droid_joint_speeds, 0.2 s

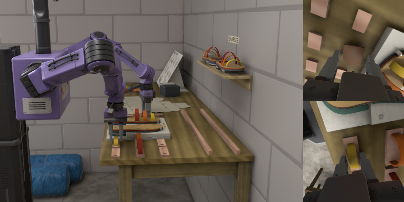R joints 118 35 53 131 -64 -71 18, 342 -100 35, 0 0 -100, 100 -1 0, 30. L joints 125 48 39 105 -52 -74 72, 496 272 45, 0 0 -100, 17 -99 0, 60. Torso joints 687. Base. Camera 358 -1601 520, 9 97 -21, 100 -9 0

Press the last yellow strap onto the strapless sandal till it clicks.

[0.00, 0.00, 0.00, 0.00, 0.00, 0.00, 0.00, 0.68, 0.00, 0.00, 0.00, 0.00, 0.00, 0.00, 0.00, 0.36, 0.000, 0.000, 0.000, 0.00]
